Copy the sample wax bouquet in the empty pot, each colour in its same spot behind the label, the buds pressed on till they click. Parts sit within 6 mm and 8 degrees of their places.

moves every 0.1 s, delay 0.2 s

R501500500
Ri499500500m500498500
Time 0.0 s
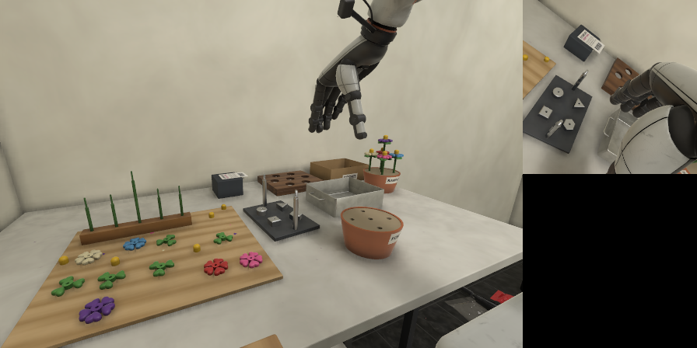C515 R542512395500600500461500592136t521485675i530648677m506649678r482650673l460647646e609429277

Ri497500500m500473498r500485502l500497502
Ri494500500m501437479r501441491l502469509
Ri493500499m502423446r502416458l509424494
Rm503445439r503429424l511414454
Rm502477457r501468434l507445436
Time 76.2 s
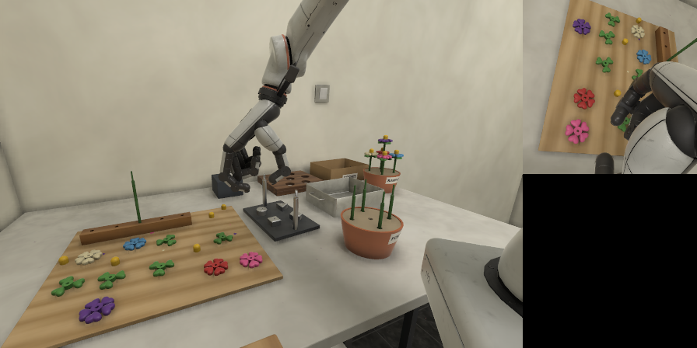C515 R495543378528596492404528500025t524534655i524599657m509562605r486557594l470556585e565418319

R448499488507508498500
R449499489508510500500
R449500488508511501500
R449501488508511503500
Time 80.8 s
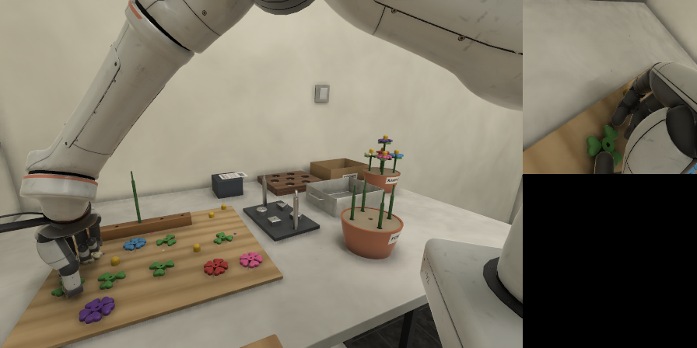C515 R396587354500600500427500568021t524537655i524598656m509562605r486557594l470556585e505462316

Ri500495500
Rt500501500i499500500
Rt500499499i500499499l501500499
Rt500501498i501497498m500500497r500500497l501500497
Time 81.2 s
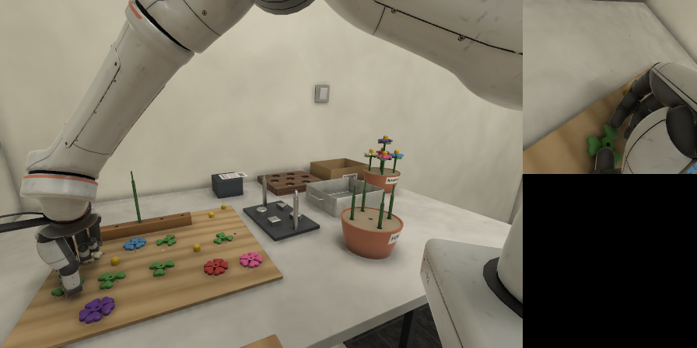C515 R396587354500600500427500568015t525540655i524593657m509562605r486557594l470556585e505462316

Rm500499495r500500496l501500496
Rt500503499i500496499r500500496
Rm500500495r500500496l500500496
Rt500504499i500496499m500500495r500500496
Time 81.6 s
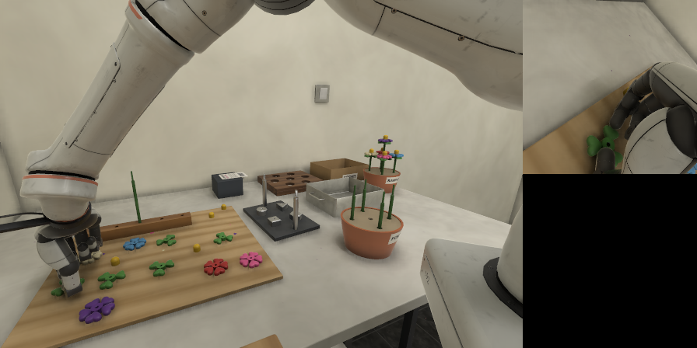C515 R396587354500600500427500568015t524540653i525592656m509561601r486557590l470556581e505462316

Rt500505499i501495499r500501496l501501497
R502498500i501494498m500500496r500501496l501501497
R502493500t500505499m500500496r500501496l501501497
R502486500500499500500t500506499m500500496r500501496l500501497
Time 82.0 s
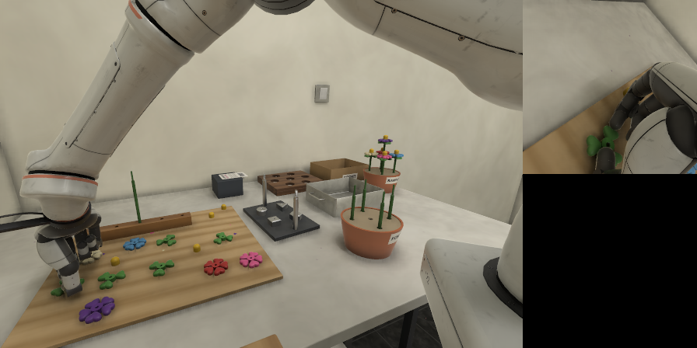C515 R396587354500600500427500568014t525541654i525591656m509561596r486557586l470556578e505462316

R508475502502497498500i501494498m500501497l500501497
R517468503503495495500m500501497r499501497
R528466505503495493500m500502498r499502498l500501498
R537466507502495492500
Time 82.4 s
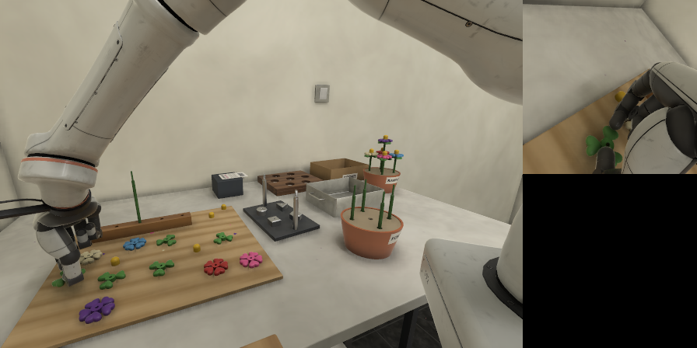C515 R400578355503600503424500565014t525541654i524591657m509562591r486558581l470558574e509454315

R542466508502495491500
R542466508502494490500i501493497m500501499r500502499l500501500
R542466508501494490500
R542467509501494491500
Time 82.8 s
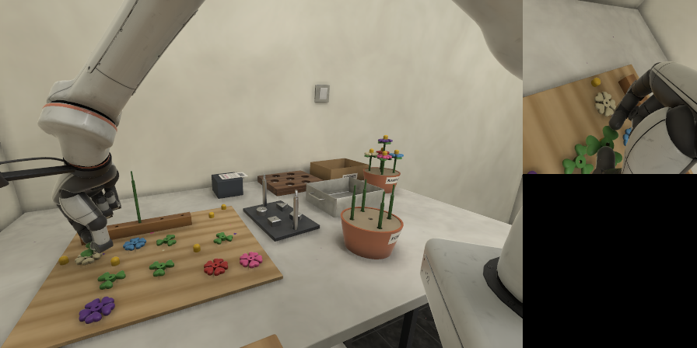C515 R415565358512599508420505560014t525541654i524591657m509563590r486560580l469559572e518443315

R543468509500493490500
R544469509500492489500
R545471509499491489500
R547474509498491489500
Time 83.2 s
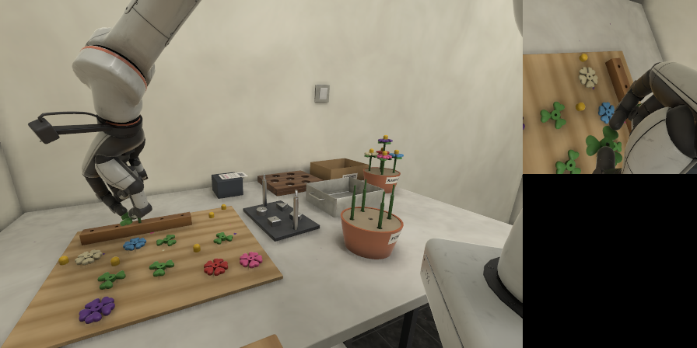C515 R436549363525596513415516550015t525541654i524591657m509564589r486561579l469560572e535429314

R549478509497491489500
R550482510496491489500
R551486511494490490500
R552488511493489490500
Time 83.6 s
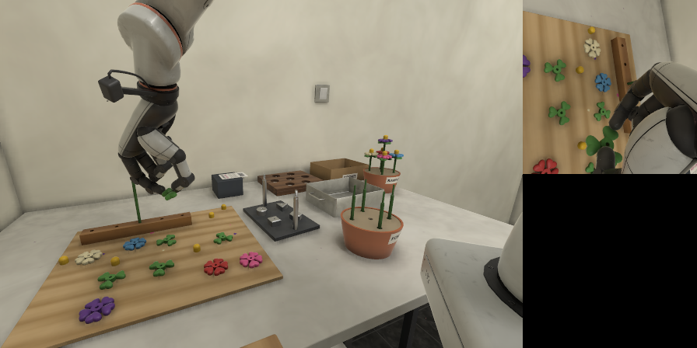C515 R454540367535592515412527539015t525541654i524591657m509564589r486561579l469560572e545423313

R553492511492490490500
R554496511491490491500
R554498512490490493500
R555499512489490495500
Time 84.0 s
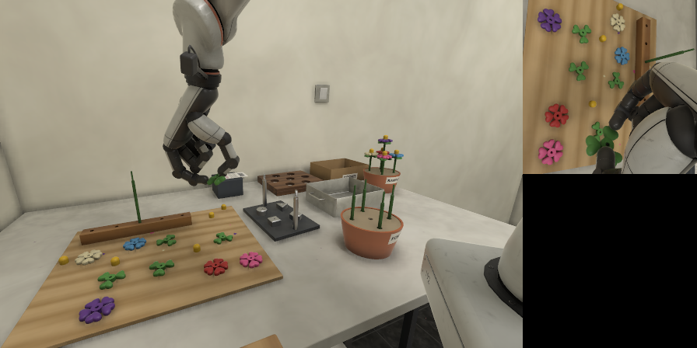C515 R477536373545588513412542521015t525541654i524591657m509564589r486561579l469560572e556419313

R555499512489492497500
R556499512489493499500
R556500511489494502500
R556500512490496504500
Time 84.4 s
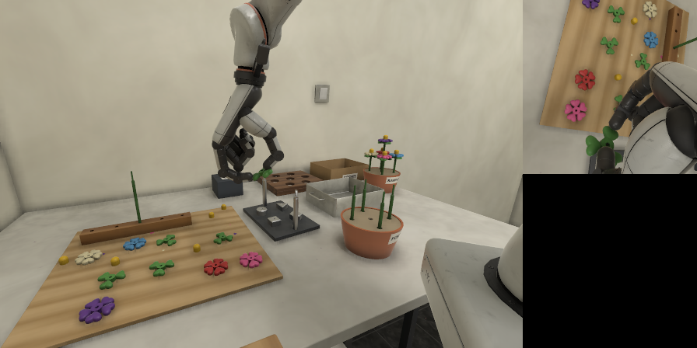C515 R501535378547588507412548501015t525541654i524591657m509564589r486561579l469560572e564417314

R556499512492498505500
R556499512493499507500
R557499511494501508500
R557499511496503508500
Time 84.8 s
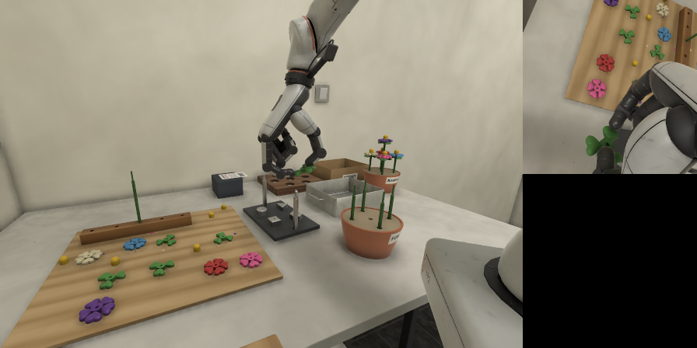C515 R524535384540592498409539490015t525541654i524591657m509564589r486561579l469560572e571416314

R558499511498505509500
R558500510499506509500
R557500510501507509500
R556500510502508508500
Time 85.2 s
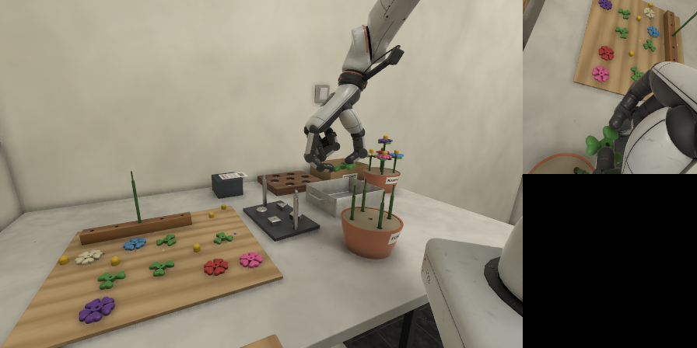C515 R551535390522597491403522494015t525541654i524591657m509564589r486561579l469560572e580415314

R552500508503508508500
R546500507505507508500
R535500504506503507500
R522500502505500506500
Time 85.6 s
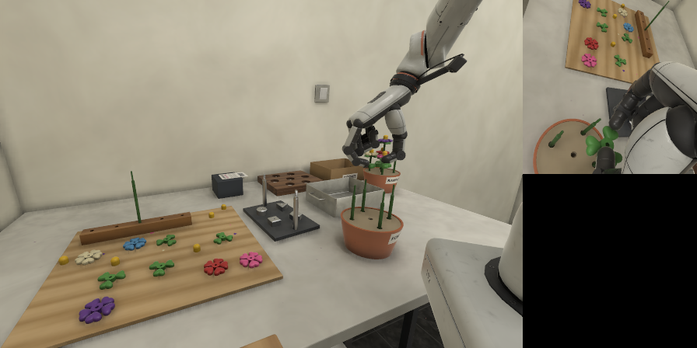C515 R573535395506600495400506506015t525541654i524591657m509564589r486561579l469560572e585416315

R510501501503500503500
R503501500
R500500499
hold
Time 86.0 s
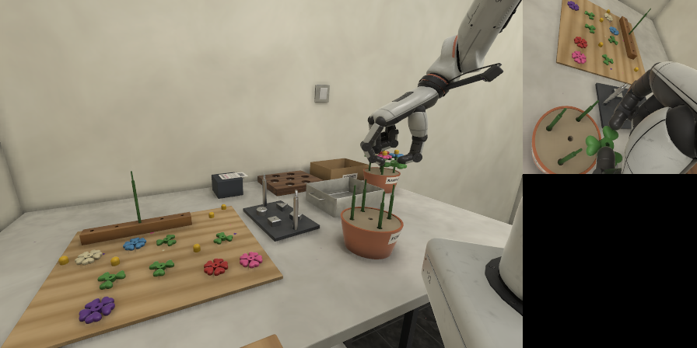C515 R578535396499600500400499507015t525541654i524591657m509564589r486561579l469560572e587416316

hold
R499500500500500499500
R499502498500499499500
R499506495500498500500
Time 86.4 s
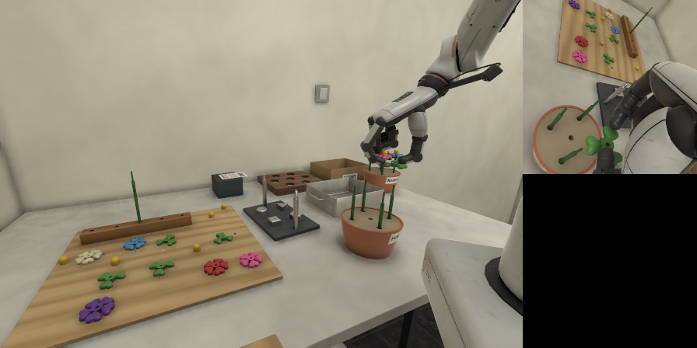C515 R578535396500600500400500507015t525541654i524591657m509564589r486561579l469560572e587416316

R499512493500498500500
R499517492500497500500
R498518493500497500500
R499516496
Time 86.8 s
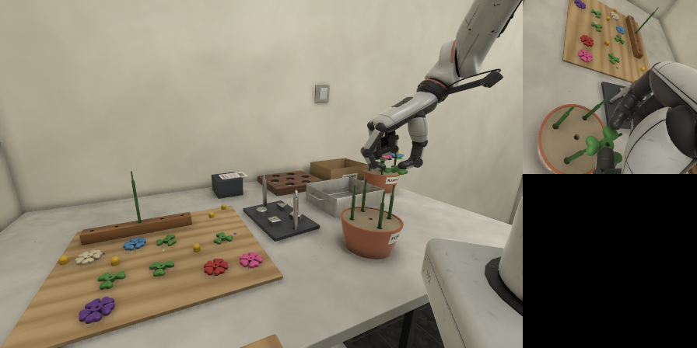C515 R578539394500600500400500504015t525541654i524591657m509564589r486561579l469560572e587416316

R499513498
R500509499
R500505499
hold
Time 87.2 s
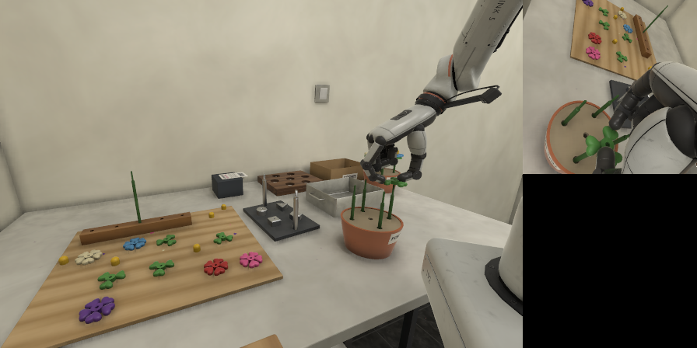C515 R578546392500600500400500502015t525541654i524591657m509564589r486561579l469560572e588417320

hold
hold
Rt500504499
R499500499
R498500499
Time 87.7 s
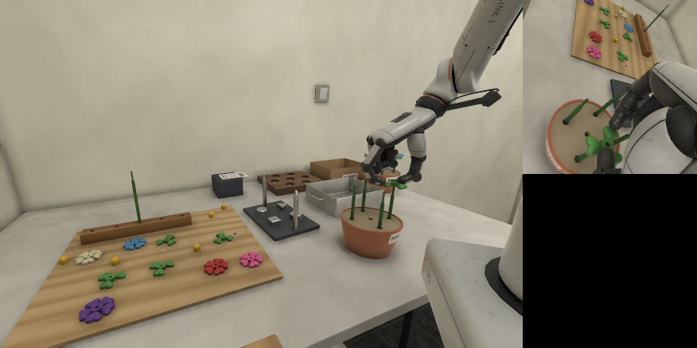C515 R578547392500600500400500502015t525541654i524591657m509564589r486561579l469560572e589417321

R498500499
hold
hold
R499505499t500506498i502492496
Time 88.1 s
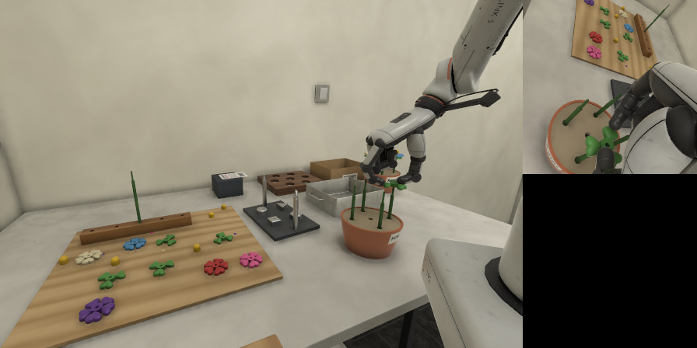C515 R578547392500600500400500502015t525541655i524591657m509564589r486561579l469560572e589417321

R499511499t500508498i502490495
R500513499
R500512500t500506498i501492496
R500507499t500502499i500497499
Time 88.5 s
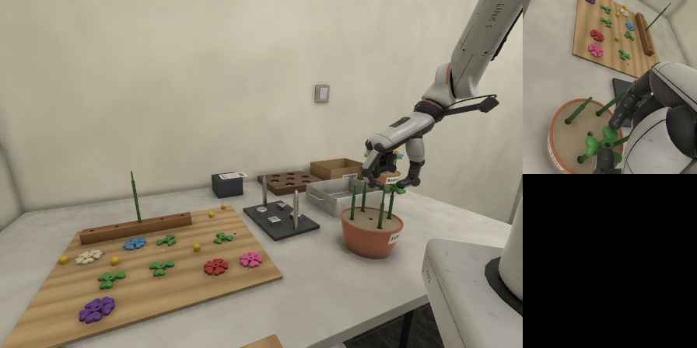C515 R577551392500600500400500502015t525541655i525591657m509564589r486561579l469560572e589418322

Rt500499500i500501500
Ri500502500
Rt500498500i500503500
R499500500t500497500i500503500
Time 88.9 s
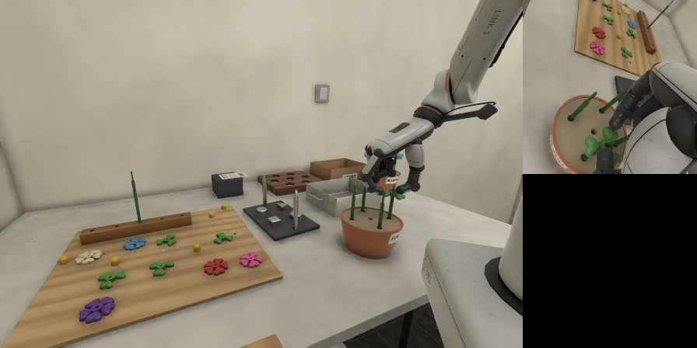C515 R578553392500600500400500502016t525540655i524591657m509564589r486561579l469560572e590419324

Rt499494500i499506500m500499505r500498503l501498503
Rt499496500m500499508r500496505l500498504
Rm500499508r500497508l501497508
Rm500500509r500499505l500499505
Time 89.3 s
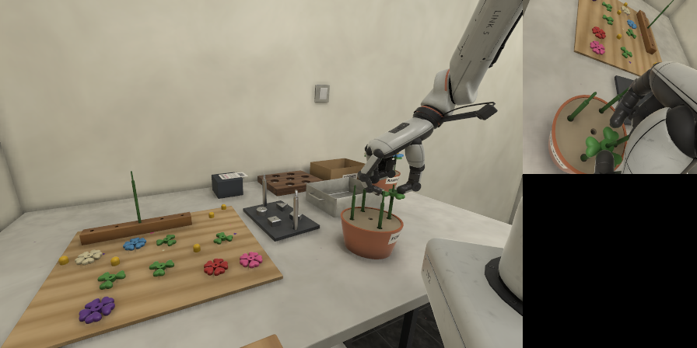C515 R578553392500600500400500502023t524536655i524597657m509563592r486560581l469558574e590419325

Rm500499508r500500503l501500504
Rm500499506r500500503l501500502
Rm500500503l501500502
Rr500500503l500500502
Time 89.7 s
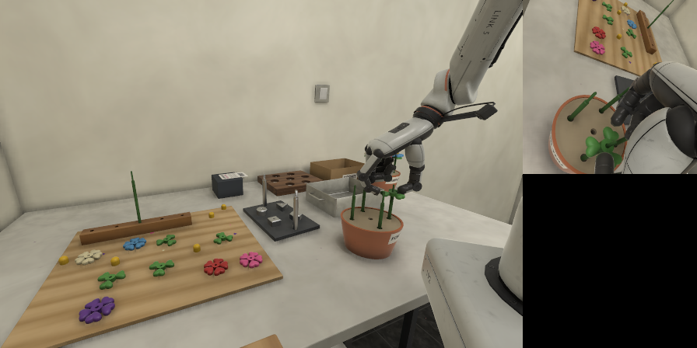C515 R578553392500600500400500502024t524534655i524599657m509562603r486558588l469557580e590419325

Rm500500501r500500503l500500502
R500498499r500500503
R500493499r500500503l501499501
R499486500t500499500i500501500l501499501
R496475500
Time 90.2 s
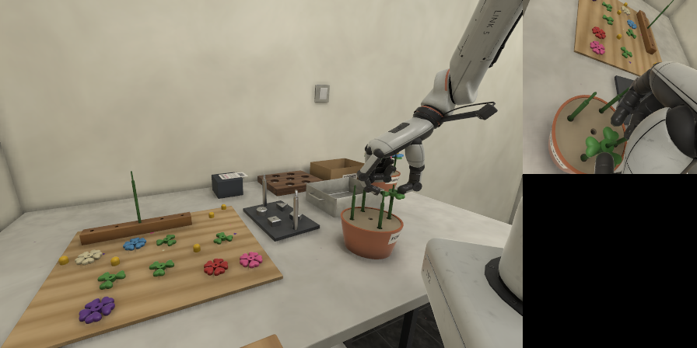C515 R578553392500600500400500502024t524534655i524599657m509562605r486557592l469557583e590419324

R490468500
R475471502
R459480504
R450490504
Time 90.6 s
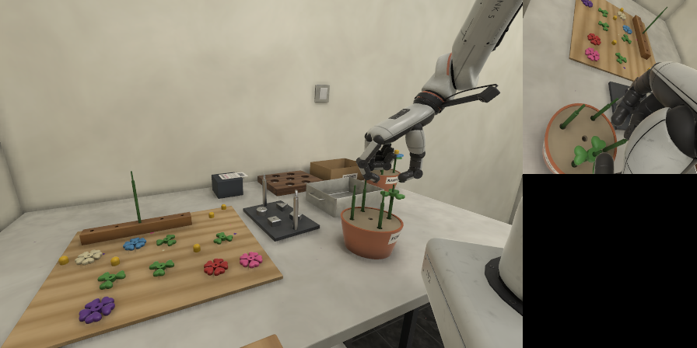C515 R576543392500600500400500502025t524534655i524599657m509562605r486557594l470556584e587416317

R448495504
R447498504
R447499505
R448502504
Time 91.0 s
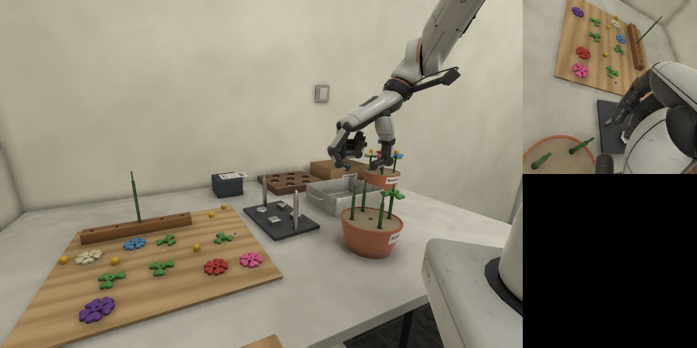C515 R556538393502600499400502502025t524534655i524600657m509562605r486557594l470556584e583415313

R449505504
R449509504
R450513504
R450518503
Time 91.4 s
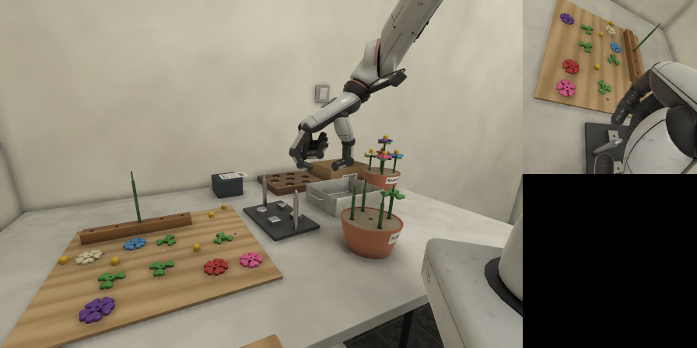C515 R533538395502600499400502502025t524534655i524600657m509562605r486557594l470556584e578416316

R452520504
R454524504
R456526503
R458529503
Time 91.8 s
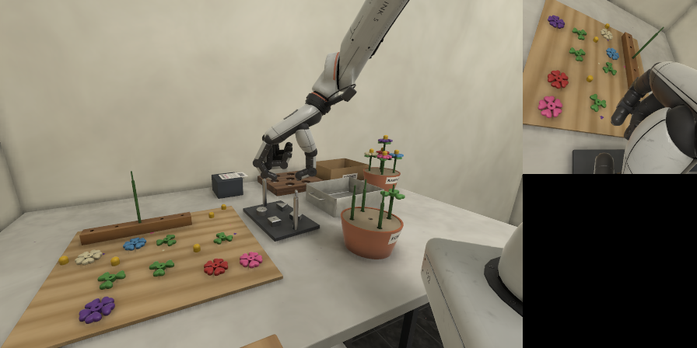C515 R511546396502600499400502502025t524534655i524600657m509562605r486557594l470556584e571419325

R459531503
R459532503
R460531503
R463529503502501502500
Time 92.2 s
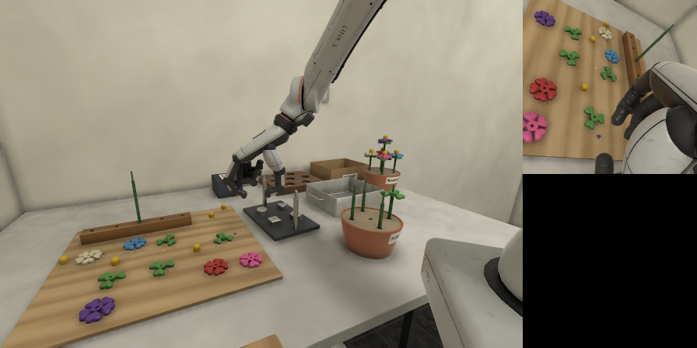C515 R492558397502600498400502502025t524534655i524600657m509562605r486557594l470556584e561425335

R468525502
R477518501
R487511501
R495504500
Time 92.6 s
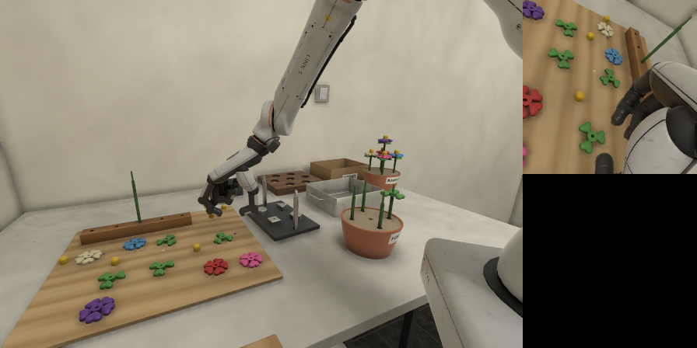C515 R475571398502600499400502502025t524534655i524600657m509562605r486557594l470556584e550434343

R499501500
hold
hold
hold
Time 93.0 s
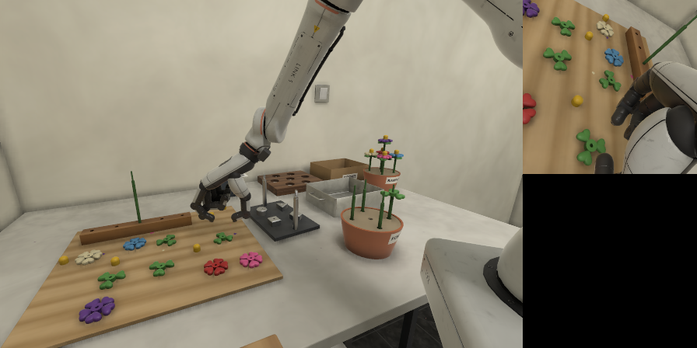C515 R471574399500600500400500503025t524534655i524600657m509562605r486557594l470556584e547436345

hold
hold
R502498499
hold
hold
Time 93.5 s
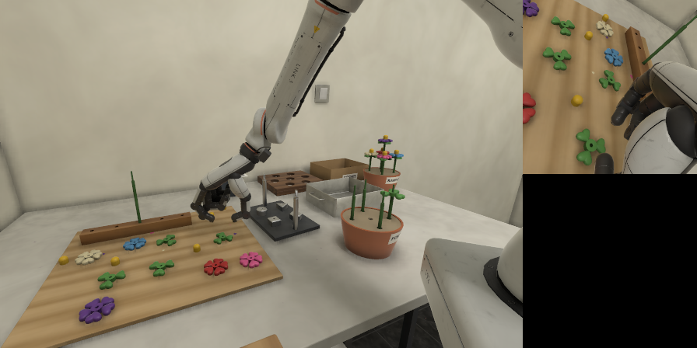C515 R471574399500600500400500503025t524534655i524600657m509562605r486557594l470556584e547436345

hold
R501503499
R502508499
R502515498500501500500
R502520498500502500500
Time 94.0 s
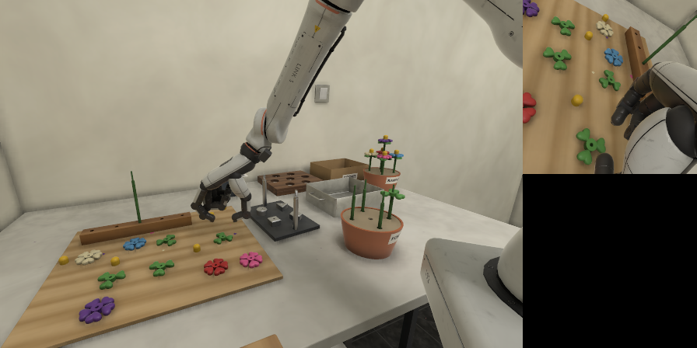C515 R472575399500600500400500503025t524534655i524600657m509562605r486557594l470556584e547436345

R502522497
R501519498
R501513499
R501507500
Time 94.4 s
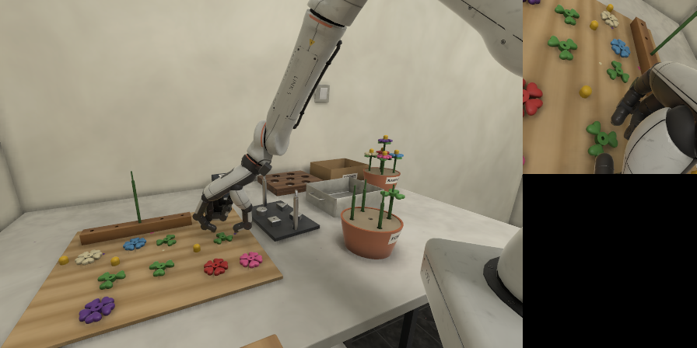C515 R472583398500600500400500504025t524534655i524600657m509562605r486557594l470556584e545440348

R501503500
hold
hold
Rt500504500i500497500
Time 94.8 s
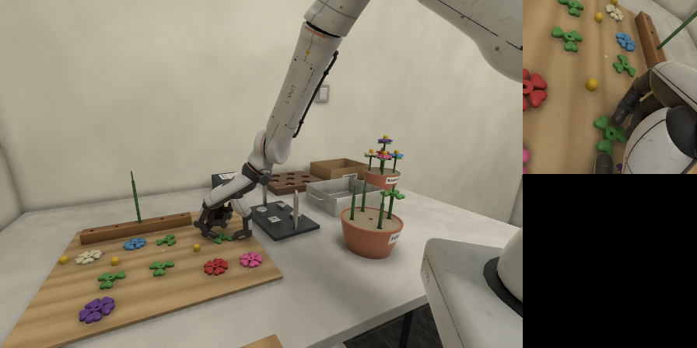C515 R472587398500600500400500504025t524534655i524599656m509562605r486557594l470556584e543443350

Rt501507500i501495500
hold
Ri500495501
Ri500496501
Rt500501500i500495501
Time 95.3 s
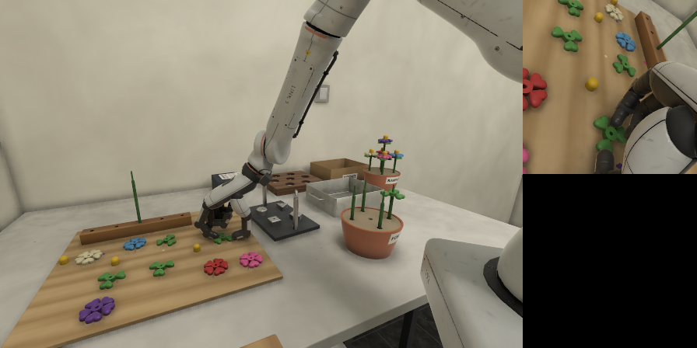C515 R472587398500600500400500504017t524539655i524595656m509562605r486557594l470556584e543443350

Rt499498499i500499499
Rt500500499i501498498m500500498r500500498l500500499
Rt500501499i501498498m500500496r500500496l500500496
Rt500504499i500496499m500500495r500500496
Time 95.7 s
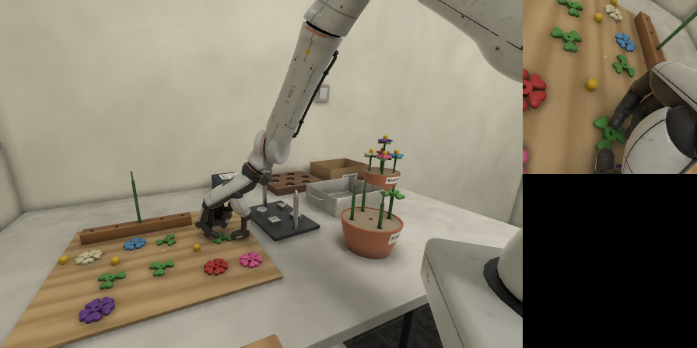C515 R472587398500600500400500504015t524540655i524592657m509562605r486557594l470556584e543443350

Rm500500495r500500496l501501496
Rm500500496r500500496l501501497
Rt501504499i501496499m500500496r500500496l500501497
R501498499t501505499i501495499m500500496r500501496l500501497
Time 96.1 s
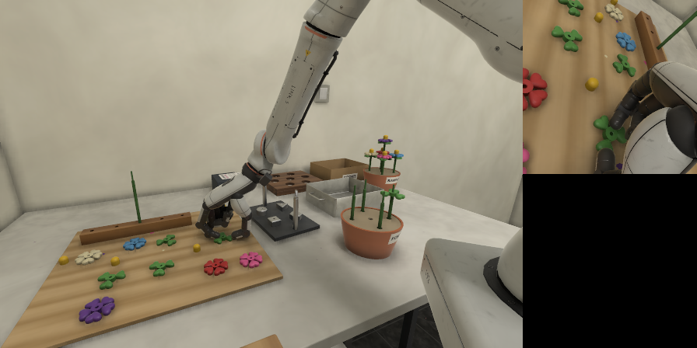C515 R472587398500600500400500504015t524540654i525591656m509562600r486557590l470556580e543443350

R501493499t501506499m500500496r500501496l500501497
R502486499t501507498i501494498m500500496r499501496l500501497
R507476500
R514468500500499500500m500501497r499501497l500501498
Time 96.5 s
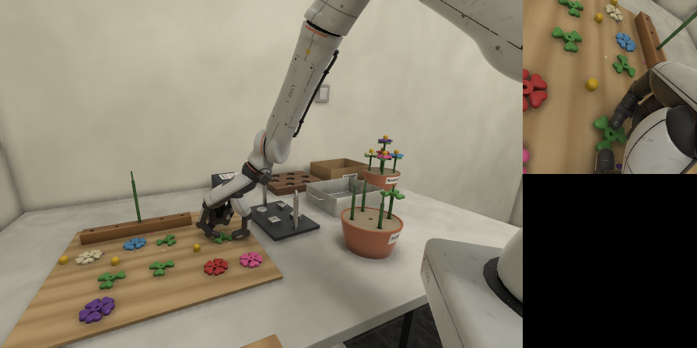C515 R472586398500600500400500504015t524540655i525590656m509562595r486558585l470557576e544442350

R524463501500497500500
R533462502499496500500t501507497m500502498r500502498l500501498
R538462502499495500500
R539462502499495499500
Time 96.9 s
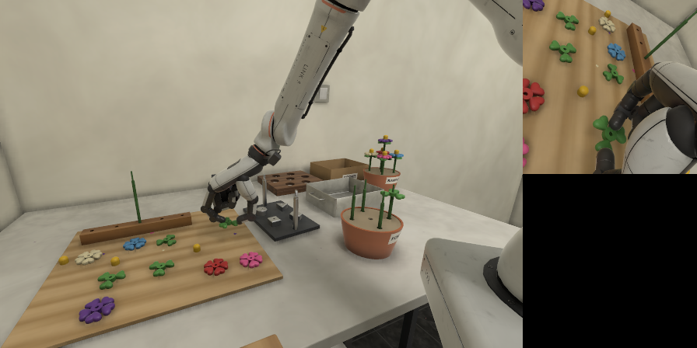C515 R480572399499600501400499502015t524540655i525590656m509563591r486559581l469559573e554432342

R539463502499496499500m500500499r500502499
R540463502499496499500
R542465503498495498500
R544469503498495498500
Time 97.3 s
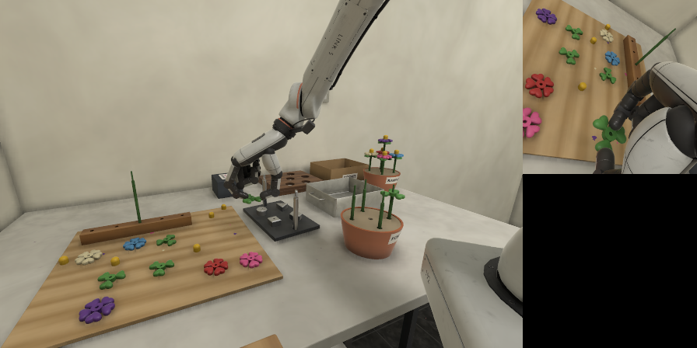C515 R495557400498600501400498496015t524540655i525590656m509564590r486560580l469559572e563425336

R546473503498495498500
R549476503499495498500
R551481503499495499500
R552486503498495499500
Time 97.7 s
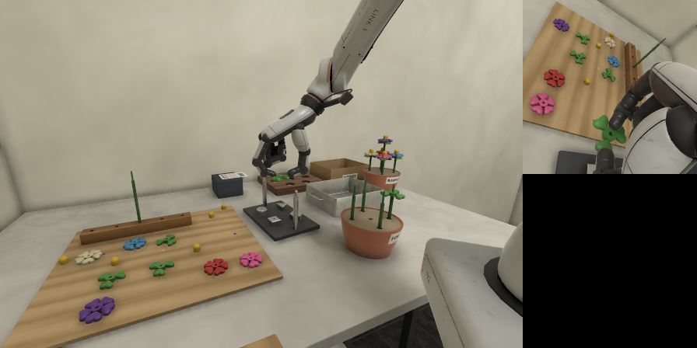C515 R513543402499600501401499489015t524540655i525590656m509564589r486561579l469559572e572421329

R553490503498495498500
R553494503498495498500
R553497504499495498500
R553499504499495498500
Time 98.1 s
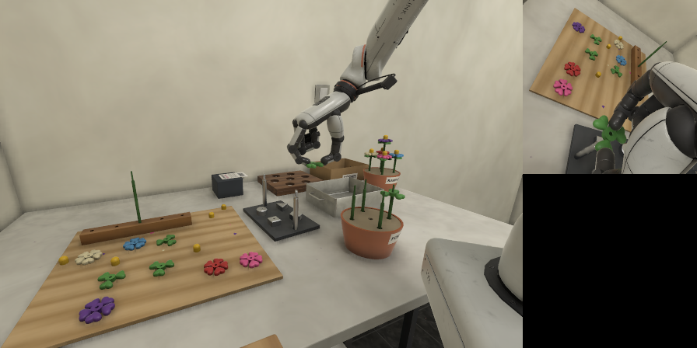C515 R536536404498600501402498481015t524540655i525590656m509564589r486561579l469559572e578419327

R550500503499496498500
R544501502498497498500
R532501501499497498500
R520500501
